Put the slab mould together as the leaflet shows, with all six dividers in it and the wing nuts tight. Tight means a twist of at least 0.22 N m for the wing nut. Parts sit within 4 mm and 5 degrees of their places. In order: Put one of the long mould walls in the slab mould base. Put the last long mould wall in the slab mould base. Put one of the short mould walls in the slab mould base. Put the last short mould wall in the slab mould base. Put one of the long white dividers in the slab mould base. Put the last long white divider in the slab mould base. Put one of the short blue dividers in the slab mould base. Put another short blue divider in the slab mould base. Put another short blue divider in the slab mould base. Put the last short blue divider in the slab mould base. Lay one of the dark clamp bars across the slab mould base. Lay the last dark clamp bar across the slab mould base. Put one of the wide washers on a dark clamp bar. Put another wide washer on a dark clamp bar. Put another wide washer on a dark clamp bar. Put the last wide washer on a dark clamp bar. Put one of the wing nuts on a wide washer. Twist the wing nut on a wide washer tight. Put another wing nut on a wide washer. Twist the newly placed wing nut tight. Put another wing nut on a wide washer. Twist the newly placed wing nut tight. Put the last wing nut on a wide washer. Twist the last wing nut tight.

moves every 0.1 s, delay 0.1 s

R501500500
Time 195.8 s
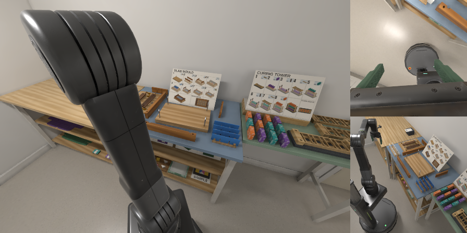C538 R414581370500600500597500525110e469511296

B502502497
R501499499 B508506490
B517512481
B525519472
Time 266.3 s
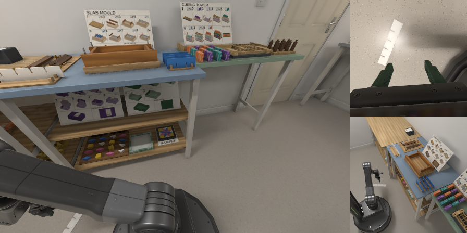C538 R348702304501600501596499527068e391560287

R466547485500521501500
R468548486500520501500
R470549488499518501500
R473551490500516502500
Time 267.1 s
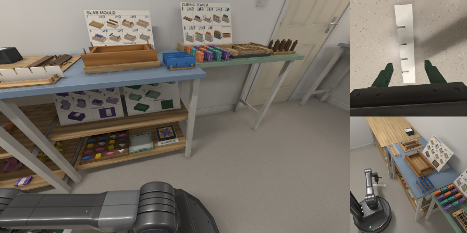C538 R325747293501600500598499478068e374608279

R498528501
R499517501
R500507500
R500502500
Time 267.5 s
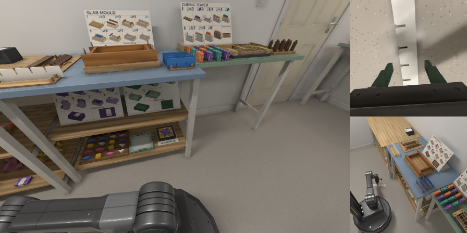C538 R324759294501600500597500477068e374623279

hold
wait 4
R499498500
hold
R500499500
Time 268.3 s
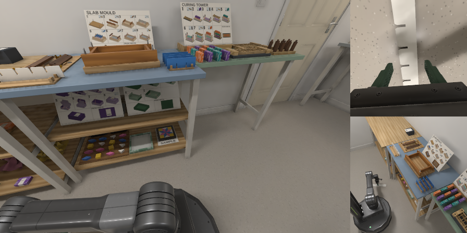C538 R324759294500600500597500477068e374623279

hold
hold
R500507500
R500515500
R501522500
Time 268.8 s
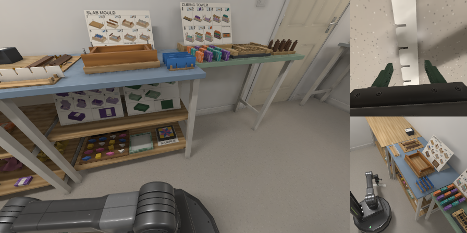C538 R324761294500600500597500478068e374624279

R501525500
R501522500
R500515500
R500509500
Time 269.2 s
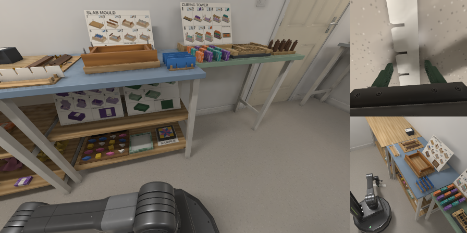C538 R324771294501600500597500477068e375637279

R500506500
hold
hold
hold
R500502500499500500497
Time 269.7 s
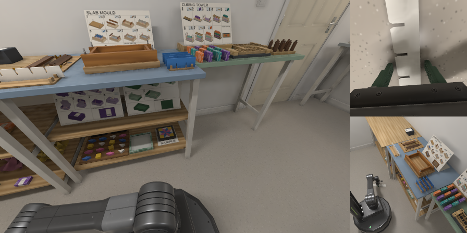C538 R324773294500600500597500478068e376638279

hold
hold
hold
R501502500500500500496
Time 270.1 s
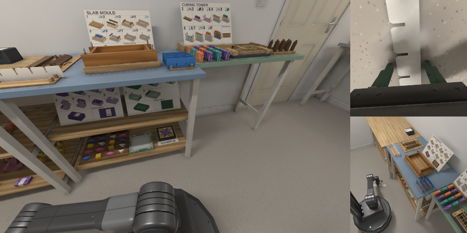C538 R324773294500600500597500477068e376638280

hold
hold
hold
R502502500500500500497
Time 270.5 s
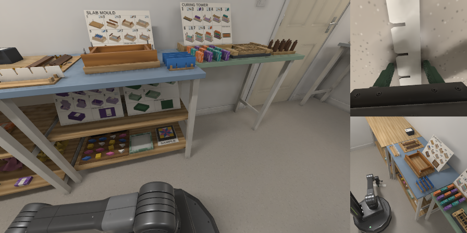C538 R324773294500600500597500477064e376638280

hold
R501502500500500500497
hold
R501502500500500500497
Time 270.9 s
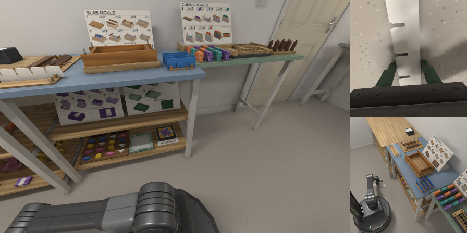C538 R324773294500600500597500477058e376638280

hold
R500502500500500500497
hold
R500502500500500500497
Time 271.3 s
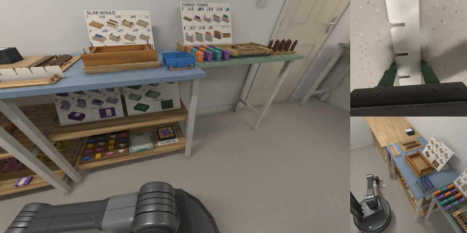C538 R324773294500600500597500477051e376638280

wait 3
R501497500500500500497
R501493500500500500497
R500488500500500500497
R499485500500500500497
R499480500500500500497
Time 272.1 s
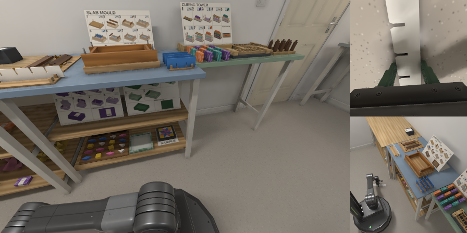C538 R324770294500600500597500477051e375635279

R500475500500500500497
R500466501500500500497
R502460501500499500497
R504455502500498500497
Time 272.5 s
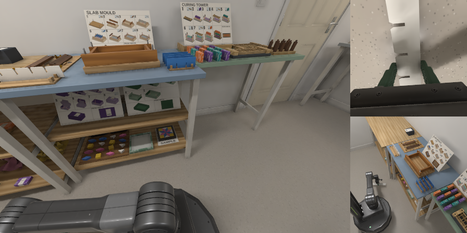C538 R324759294500600500597500477051e374623280

R506452503500496500497
R509451505500494500497
R513452506500492499497
R516454508500490499497
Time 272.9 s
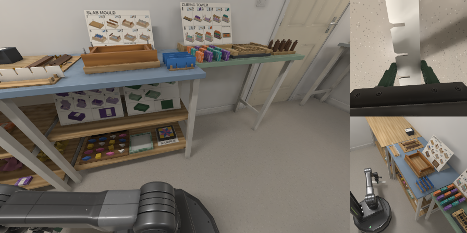C538 R327739295499600500599501483051e375602280

R518455509500488500497
R522456511500486500497
R525458512500484499497
R526462513500483499497
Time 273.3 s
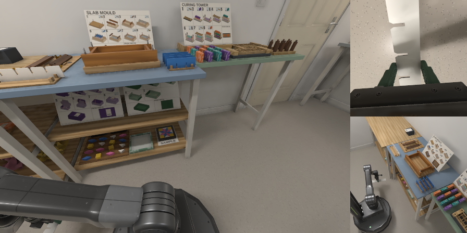C538 R335719299499600500600501502051e381580283

R527465513500483500497
R527468513500483500497
R527471514500482499497
R527474514500482499497
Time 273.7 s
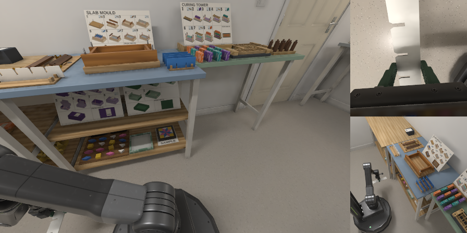C538 R347703305499600500596501528051e389563287

R528475514500483500497
R528475513500483500500
R527475513500482500500
R527475513500482499500
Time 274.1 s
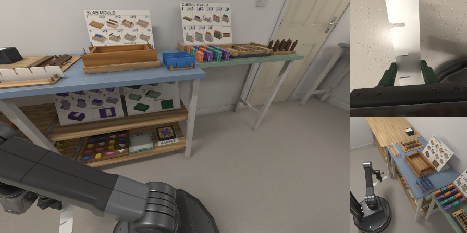C538 R359692311500600500585501553051e398551291

R527475514501483499497
R528475514501483500500
R528475513500483500500
R527475513500483500500
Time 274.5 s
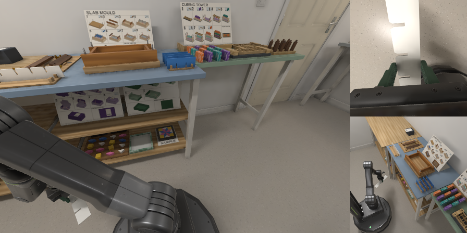C538 R371681317500600500567500574051e408540295

R527475513500482500500
R528475514500482499500
R528475514500483499497
R528475513500483500500
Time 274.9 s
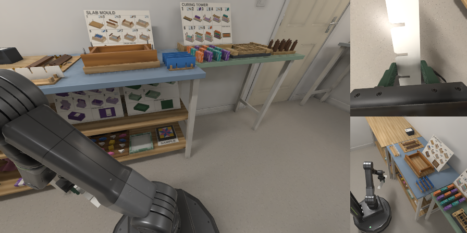C538 R385668323500600500541500591051e424528298

R528475513500482500500
R527475514501482500500
R527475514501483499500
R527475513500483499500
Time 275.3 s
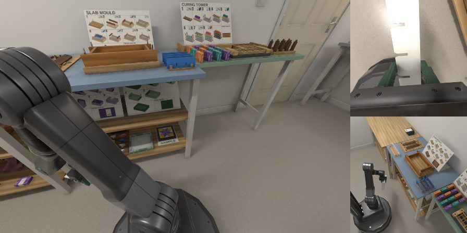C538 R397657329500600500515500599051e439520299

R528476513500483500500
R526477512500484500500
R523480511500486500500
R518483509500488500500
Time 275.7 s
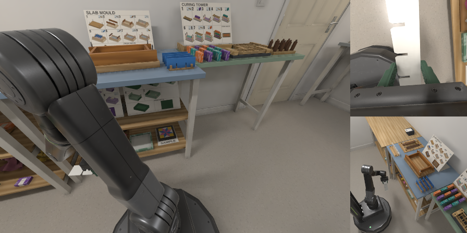C538 R408648334500600500492500600051e450516298

R514487507500491499500
R510491505501494499500
R506494503501496500500
R504497501500498500500
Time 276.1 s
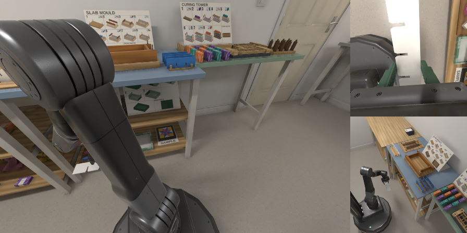C538 R414642337500600500478500597051e458513296

hold
hold
hold
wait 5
R500497500
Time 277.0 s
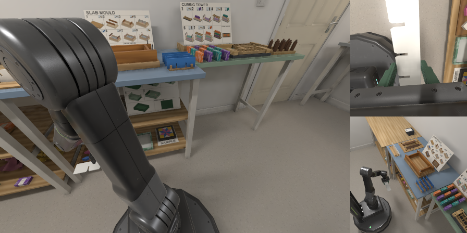C538 R415641338500600500476500597051e459513296

R500493500e500494500
R501490500e499489501
R501487500e499486501
R500484500e500484500
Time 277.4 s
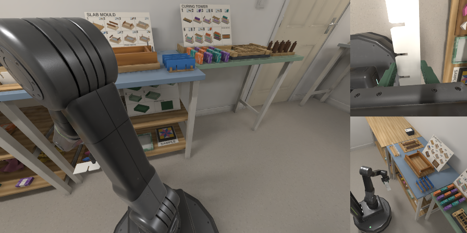C538 R415641338500600500476500597051e459514296

R500481500e500482500
R501479500e501480500
R501476500e503479499
R500474500e504479498
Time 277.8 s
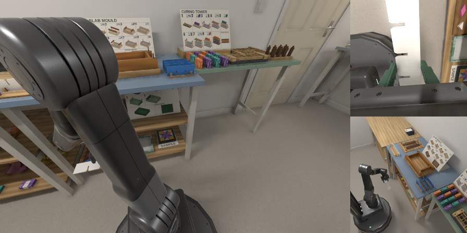C538 R415641338500600500476500597051e460514296

R500478500e502480499
R500481500e499481500
R500481500e499481501
R500480500e500480500
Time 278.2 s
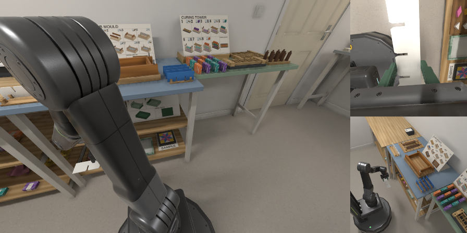C538 R415640338500600500476500597051e460514295

R501480500e500480500
R501479500e501480500
R500480500e500480500
R500480500e500480500
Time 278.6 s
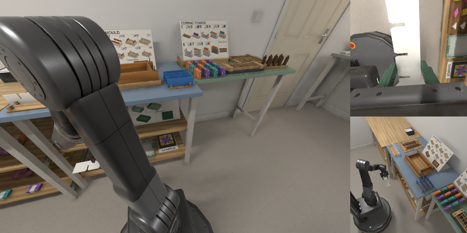C538 R415639338500600500476500597051e461514295

R500480500e500480500
R501480500e500480500
R501479500e500480500
R500480500e500480500
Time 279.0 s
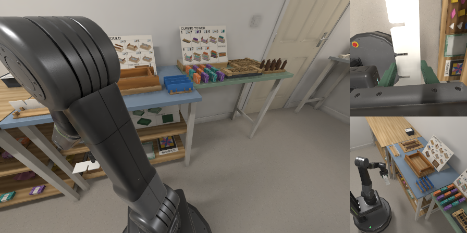C538 R415640338500600500476500597051e460514295

R500480500e500481500
R501480500e500481500
R501480500e500480500
R500481500e499480501
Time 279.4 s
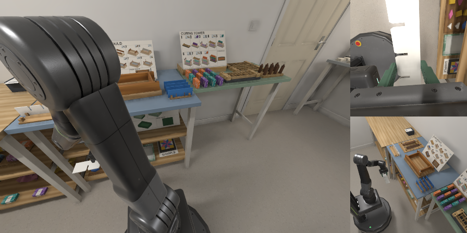C538 R415639338500600500476500597051e461514295

R500481500e499480501
R501479500e501480500
R501479500e501480499
R500480500e500480500
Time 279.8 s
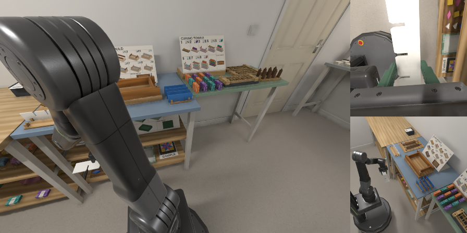C538 R415640338500600500476500597051e460514295

R500481500e499480500
R501479500e501480500
R501479500e501480500
R500481500e499480500
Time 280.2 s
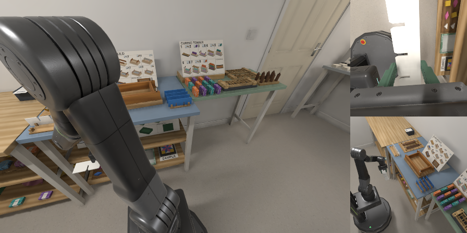C538 R415639338500600500476500597051e460514295

R500481500e499480500
R501479500e501480500
R501479500e501480500
R501480500e500480500
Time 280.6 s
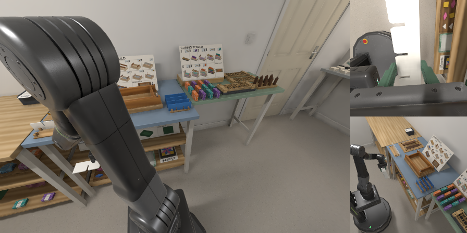C538 R415640338500600500476500597051e460513295

R500479500e500480500
R500480500e500480500
R501481500e500480500
R501480500e501480500
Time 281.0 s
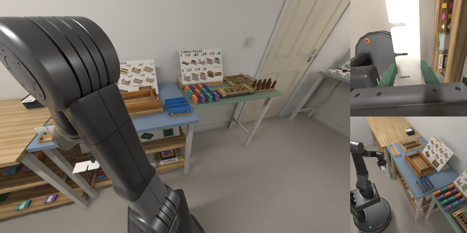C538 R415640338500600500476500597051e460513295

R501479500e501480500
R501480500e500480500
R500480500e500480500
R500482500e499481501
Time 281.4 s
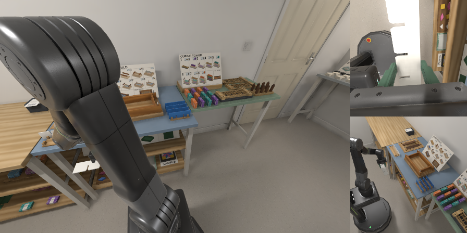C538 R415640338500600500476500597051e460514295

R501485499e497481502
R501488500e496483502
R501490500e498488501
R501494500e500494500
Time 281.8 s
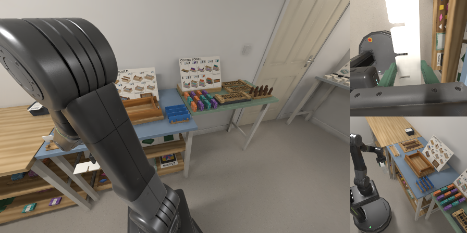C538 R415642338500600500476500597051e459514296

hold
hold
R499500506
R498501513
R496504521
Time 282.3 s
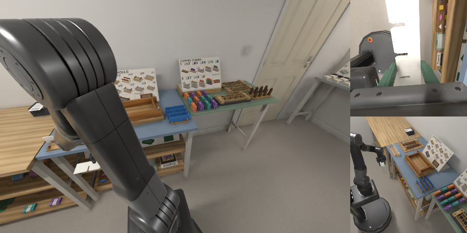C538 R415642339500600500476500597051e458513297

R495505528
R494506534
R494507538
R493508539
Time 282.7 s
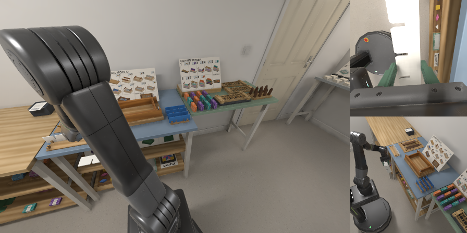C538 R412644351500600499476501597051e452516304

R493508539
R493507540
R493507539
R493509538
